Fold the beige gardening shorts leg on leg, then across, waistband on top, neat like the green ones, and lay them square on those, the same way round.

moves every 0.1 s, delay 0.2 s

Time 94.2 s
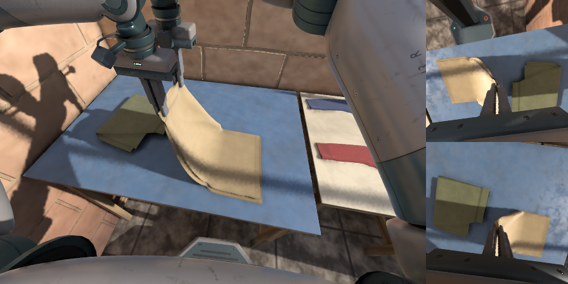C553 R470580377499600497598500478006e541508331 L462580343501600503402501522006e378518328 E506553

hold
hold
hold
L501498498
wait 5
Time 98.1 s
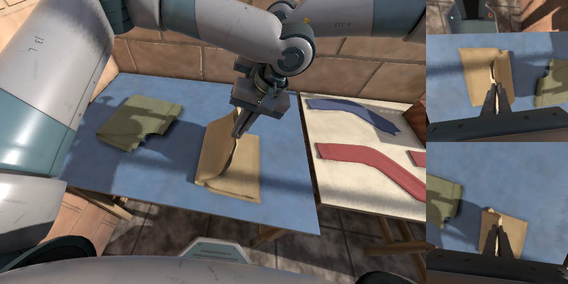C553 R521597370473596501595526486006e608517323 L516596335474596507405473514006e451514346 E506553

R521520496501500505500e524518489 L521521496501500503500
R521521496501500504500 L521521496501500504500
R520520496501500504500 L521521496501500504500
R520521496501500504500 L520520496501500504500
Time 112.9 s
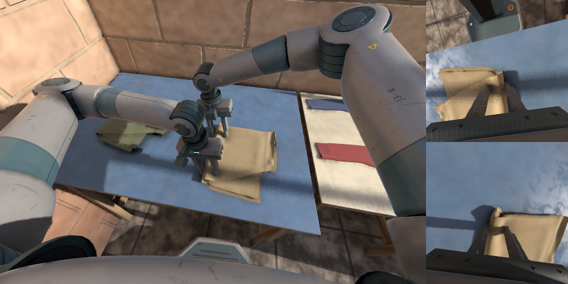C553 R506635367519598496596481480043e564532339 L496635324519598497404519521043e401568342 E506553

R505501498499500497495 L505500499499500496496
R505501498499500496500 L506500498499500496500
R505501498499500496495 L505501498499500496495
R506502498499500496500 L505501498500500495500
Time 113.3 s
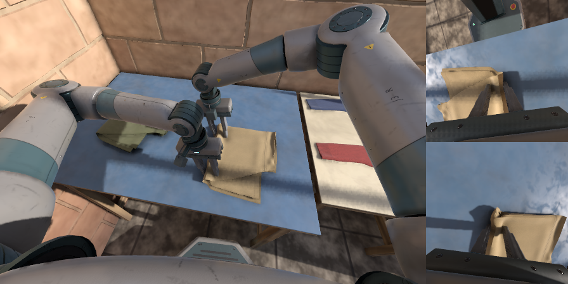C553 R507635367521598495595478480035e563532339 L497635324522597495405522520035e399569341 E506553

R505501499499500496495 L504500499499500495495
R506501499499500495500 L505501498499500494500
R505501499499500494495 L505500499499500494495
R505501498499500494500 L505501499499500494500
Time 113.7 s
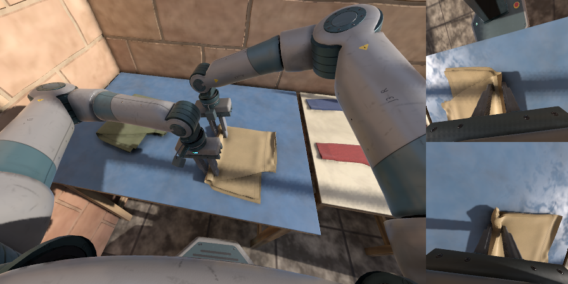C553 R508635367526597494594474480027e561532339 L498635323526596495406527520028e397570340 E506553

R505501498499500495495 L505500498499500495494
R506501498 L505500498499499496500
R506500498500500498490 L505500498500499498490
R506500498500500499490 L504500499500500499491
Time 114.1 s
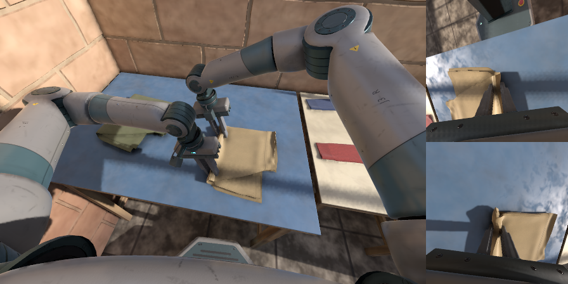C553 R509634367532595493593468480020e557532339 L499635323532594493408533520019e394572338 E506553

R505501499500500499493 L504500499500500500494
R504501499500500499493 L503501499500500500494
R503501499500500500494 L502501499500500500495
R503502499500500500494 L501501499500500500495
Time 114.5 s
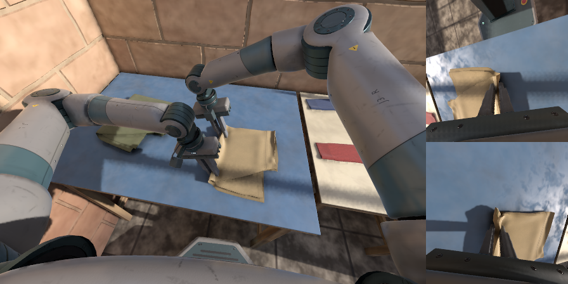C553 R510634366533594493592466480012e557532339 L500634323534594493408535520010e393573338 E506553

R502502499500500500495 L501501499500500500495
hold
hold
hold
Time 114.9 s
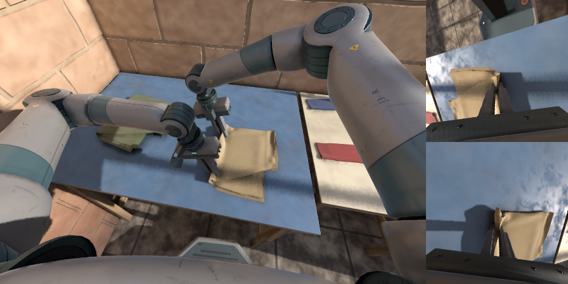C553 R510634366533594493592466480010e557532339 L500634323535594493408535519010e394573338 E506553

hold
R502501500500500501500 L501499499500500501500
R502499500 L501496499500500502500
R502495500 L501492500
R501491499 L500489500
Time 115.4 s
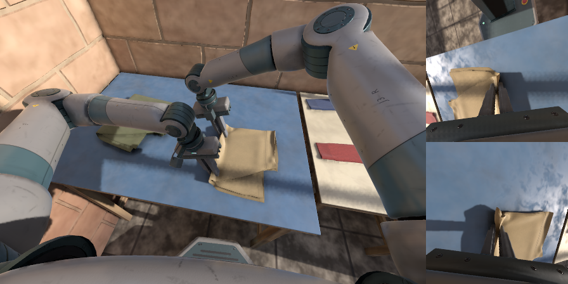C553 R510633366534594493592466480010e556532339 L500634323534594493408535519010e394573338 E506553

R499487499501500501500 L499485499500501501500
R498483499501500502500 L498483499
R498480500 L498480499500500502500
R498477500500500502500 L498478499500500503500
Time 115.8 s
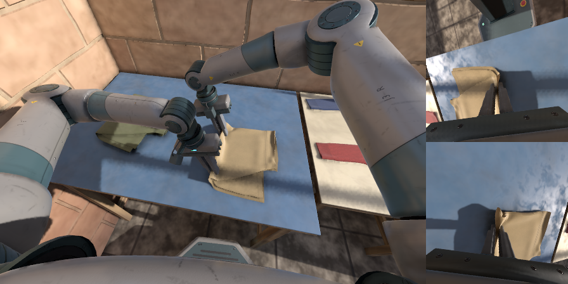C553 R510631366533594493592466480009e557530339 L500630323533594493408534520010e394570338 E506553

R497475500501500503500 L498475500501500503500
R496473500501500504500 L497473500501500504500
R496471500501500505500 L495472500501500505500
R495470501501500505500 L495471501501500505500
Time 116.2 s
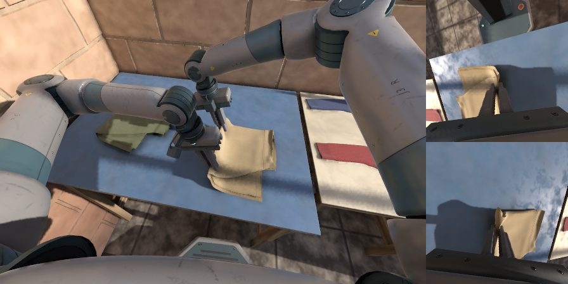C553 R509623366530595494593469480009e559525338 L499623323530595493407531520010e395565340 E506553

R495470501501500506500 L494471501501501506500
R494471502501500506500 L494471501501500506500
R494471502501500506500 L494470502501500507500
R493471502501500506500 L494470502501500507500
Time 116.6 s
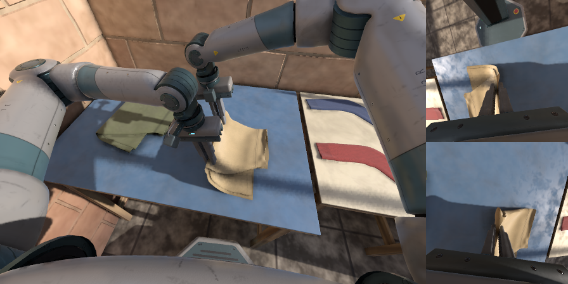C553 R507613367524597495595475480009e563519337 L497613324524597495405525520010e398556342 E506553

R492471502502500507500 L493471502502500507500
R491471502502500507500 L491472502502500507500
R491471503502500507500 L491472503502500507500
R490471504501500507500 L491472503501500507500
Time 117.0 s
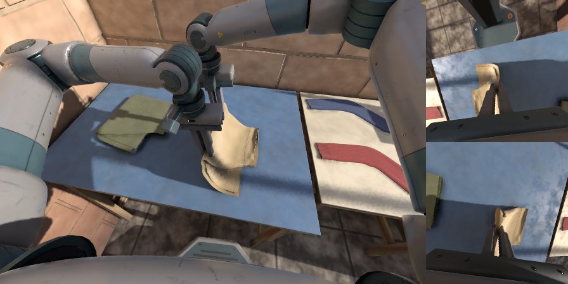C553 R504604368517599497596483480009e566515335 L494603325517599496404517520009e401547344 E506553

R490472504501500507500 L490472504501500507500e504471499
R490473505501501506500 L489473504501500507500e502474499
R489473505501501506500 L488473505501501506500e499476497
R488473505502501506500 L487473505501501506500
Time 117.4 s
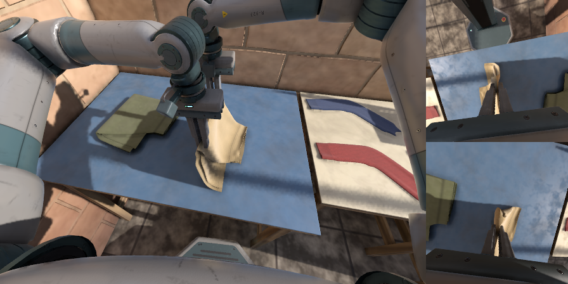C553 R500594370509600498597491479009e569511333 L491594326509600498403509521009e403537345 E506553

R488474506502501505500 L486474506501502505500
R488474507501502504500 L485475507502502505500
R488475507501503503500 L484476509501503504500
R488476508501503503500 L482476509501503503500
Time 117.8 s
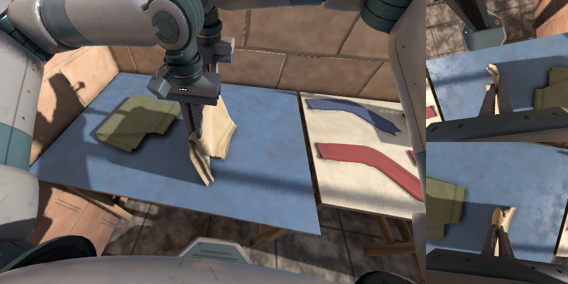C553 R496585372503600500598497478009e569508332 L486585329503600499403503522009e402529343 E506553

R487477509501504502500 L481477510501504502500
R486478509501504501500 L480478511501504501500
R485480510501504501500 L479480512500504501500
R485481511501504500500 L478481513500504501500
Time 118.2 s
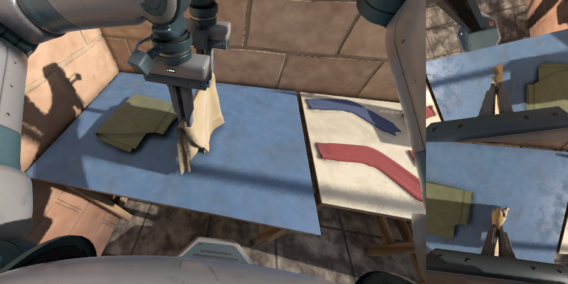C553 R492578375500600500597500474009e566505332 L480577332500600500403500526009e398524341 E506553

R484482512500505500500 L478483514500504501500e478493488
R484484513500505500500 L477484515500505500500e477487484
R484486513501504500500 L477486515500505500500e478490485
R484488514501504500500 L478488515501504500500e480496487
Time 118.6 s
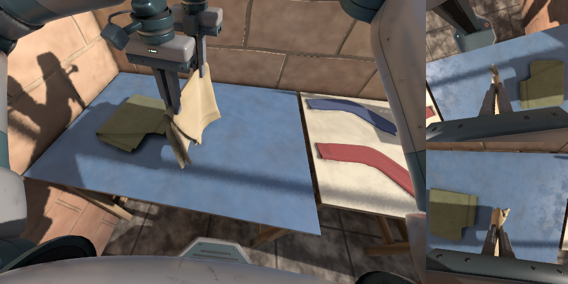C553 R487572379500600500595500470009e558504331 L473572337499600500405500530009e391522337 E506553

R484490514 L479490515501503501500e483500490
R485493514501503500500 L481493515e485497490
R486495512 L483495514500502501500e486493489
R488496511501502500500 L486496512e487494490
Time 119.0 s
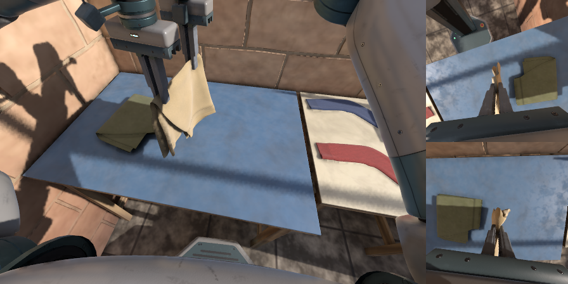C553 R480568385500600500594500465009e549504331 L464568343500600500406500535009e384520332 E506553

R490497509 L488497509
R492498507 L490498508501501500500
R493499506 L493498506
R495499505 L495499505
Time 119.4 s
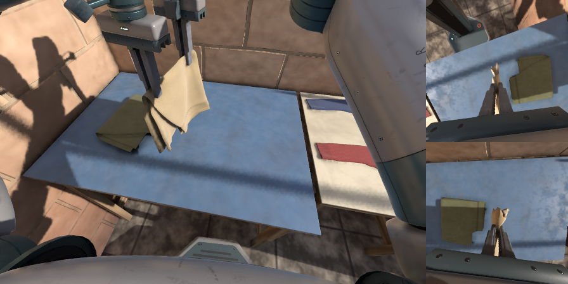C553 R476567389500600500593500463009e540507331 L459567347499600500407500536009e380518329 E506553

L497499502
hold
hold
hold
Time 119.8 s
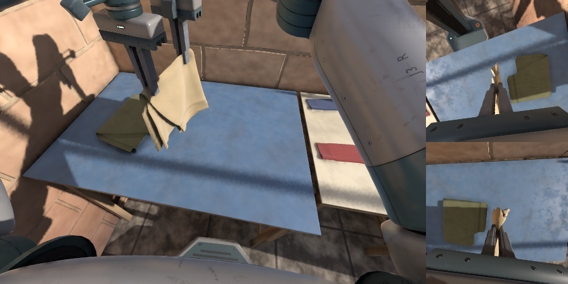C553 R474567391500600500593500463009e535508330 L457567349499600500407499537009e378518328 E506553

hold
hold
hold
R502498498
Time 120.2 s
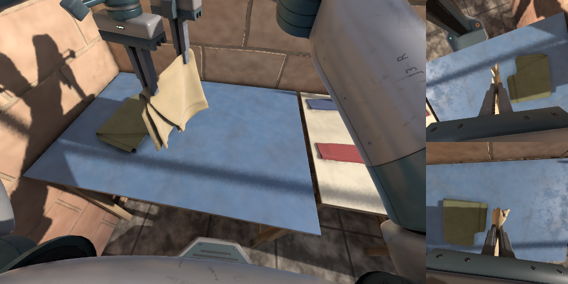C553 R474567391500600501593500463009e535508330 L457567349499600500407499537009e378518328 E506553

hold
hold
hold
hold
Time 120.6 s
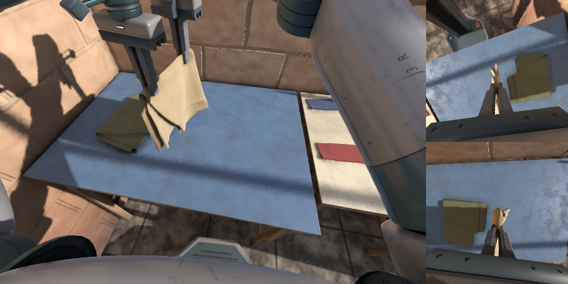C553 R474567391500600501593500463009e535508330 L457567349499600500407499537009e378518327 E506553

hold
hold
hold
hold
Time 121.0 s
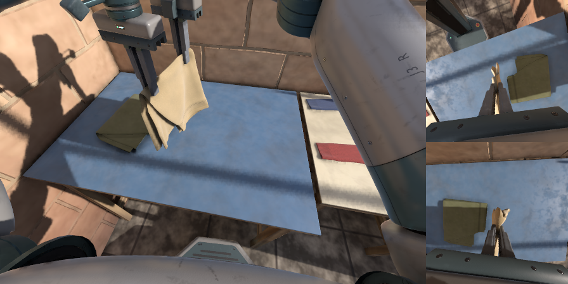C553 R474567391500600501593500463009e535508330 L457567349499600500407499537009e378518327 E506553

hold
hold
hold
hold
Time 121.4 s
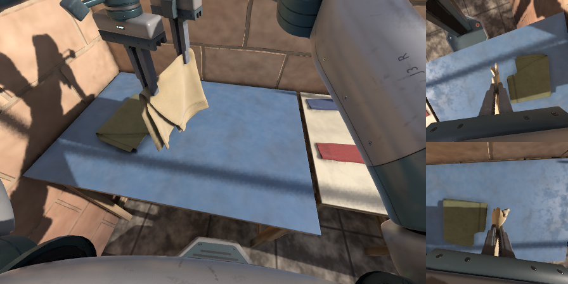C553 R474567391500600501593500463009e535508330 L457567349499600500407499537009e378518328 E506553

R502498498 L502498499
R503498498500501501500 L503498499 B500500501
R505498498 L504498499500501500500 B500500503
R507499498 L505498499 B501501504
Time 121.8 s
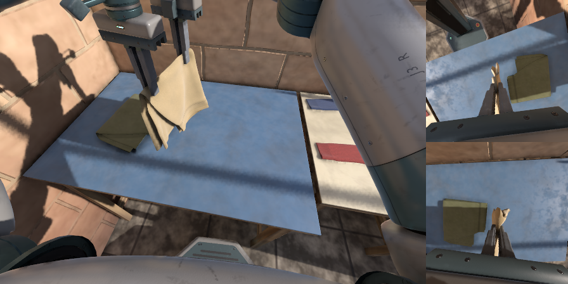C553 R474567391500600501593500463009e535508330 L457567349499600500407499537009e378518328 E506553

R509499498500501500500 L507499499500502500500 B501501505
R510499498500502500500 L508499499 B501501506
R513499498 L510499499500502500500 B501501507
R515498498500502500500 L512498499500502500500 B502502508
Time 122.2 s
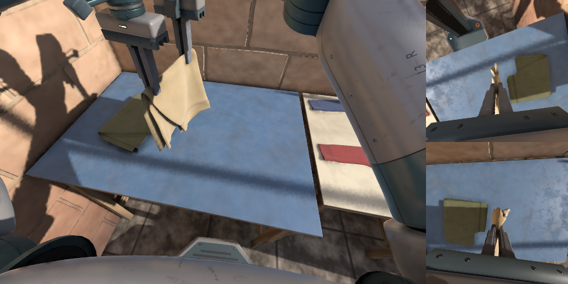C553 R476567391499600500593501462009e538508330 L459567350499600500407500538009e380518329 E506553

R517498498500502500500 L514499499500502500500 B502502509
R518499498500503500500 L515499499500503500500 B502502510
R520499497500503500500 L516499499500503500500 B502502512
R522498496500503500500 L517498499500503500500 B502503513
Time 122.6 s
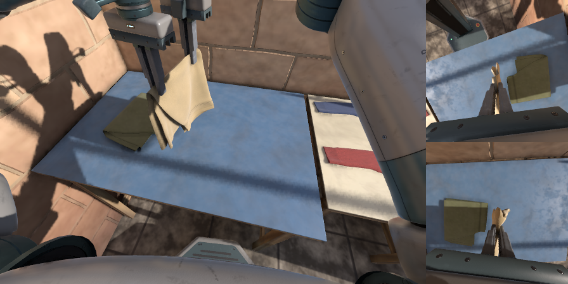C553 R481567390500600500592500460009e543507331 L462567350499600500408500540009e383518331 E506553

R524498496500504500500 L518498499500503500500 B502503513
R525498496500504500500 L520499499500504500500 B502503514
R527499496500504500500 L522499498501504500500 B503503515
R529499495500504500500 L523499498501504500500 B503503516
